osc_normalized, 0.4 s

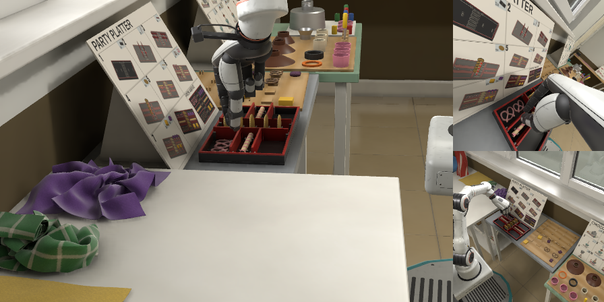R 562 242 807, 0 -1 -100, 53 -85 1, 0, tips 21 54 177, 23 79 179, 9 62 106, -14 57 94, -30 56 85. Base. Camera 168 1582 1266, 27 -89 -35, -96 -28 -4

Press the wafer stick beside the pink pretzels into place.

[-0.101, -0.072, -0.098, 0.007, 0.004, 0.366, 1.00, 0.000, 0.000, 0.000, 0.000, 0.000, 0.000, 0.000, 0.000, 0.000, 0.000, 0.000, 0.000, 0.000, 0.000, 0.000, 0.000, 0.000, 0.000]
